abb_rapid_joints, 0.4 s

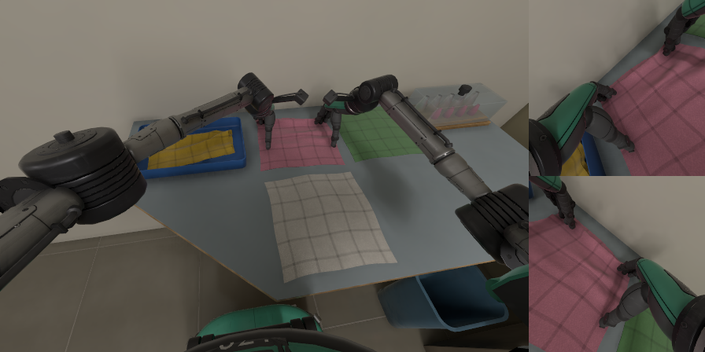R joints 46 41 -31 80 48 -65 12, 621 -294 18, -6 7 -100, 99 10 -5, 96, tips 15 -12 123, 21 106 124, 4 106 125, -13 107 122, -28 104 103. L joints 79 -4 -82 46 50 -55 48, 637 -111 18, -6 -8 -100, -98 19 5, 96, tips 15 13 123, 21 -106 124, 4 -106 125, -12 -107 121, -29 -105 102. Torso joints 247. Base. Head -9 46. Camera 129 -12 472, 60 -10 -80, -15 -99 2
T_ROB_R: MoveAbsJ [45.8,40.7,-31.2,79.5,48.0,-64.9,12.1], vmax, fine, tool0;
T_ROB_R: g_MoveTo 96.0;
T_ROB_R: Set_thumb [15.2,-12.2,122.7];
T_ROB_R: Set_index [21.3,106.0,124.1];
T_ROB_R: Set_middle [4.1,106.2,125.1];
T_ROB_R: Set_ring [-13.0,107.0,121.7];
T_ROB_R: Set_little [-28.1,103.6,102.7];
T_ROB_L: MoveAbsJ [78.9,-4.2,-82.2,45.9,49.6,-55.4,48.2], vmax, fine, tool0;
T_ROB_L: g_MoveTo 96.0;
T_ROB_L: Set_thumb [15.0,12.5,122.9];
T_ROB_L: Set_index [21.4,-105.8,124.2];
T_ROB_L: Set_middle [4.4,-106.4,125.0];
T_ROB_L: Set_ring [-12.3,-106.9,121.4];
T_ROB_L: Set_little [-28.5,-104.6,102.1];
Set_torso [247.2];
Set_base [0.0,0.0,0.0];
Set_head [-8.6,45.9];

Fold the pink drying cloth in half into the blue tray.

T_ROB_R: MoveAbsJ [46.4,40.3,-31.7,78.8,47.4,-65.4,12.6], vmax, fine, tool0;
T_ROB_R: Set_thumb [15.1,-11.3,123.3];
T_ROB_R: Set_index [21.2,105.4,124.0];
T_ROB_R: Set_middle [4.0,110.0,124.7];
T_ROB_R: Set_ring [-12.9,107.2,121.6];
T_ROB_R: Set_little [-28.3,105.2,102.2];
T_ROB_L: MoveAbsJ [79.2,-5.0,-82.5,44.1,50.7,-54.9,47.3], vmax, fine, tool0;
T_ROB_L: Set_thumb [15.3,11.9,123.2];
T_ROB_L: Set_index [21.3,-105.6,124.3];
T_ROB_L: Set_middle [3.3,-108.6,125.0];
T_ROB_L: Set_ring [-12.2,-106.9,121.1];
T_ROB_L: Set_little [-28.6,-104.8,102.2];
Set_torso [246.4];
Set_base [0.1,0.0,0.0];
Set_head [-8.7,45.9];
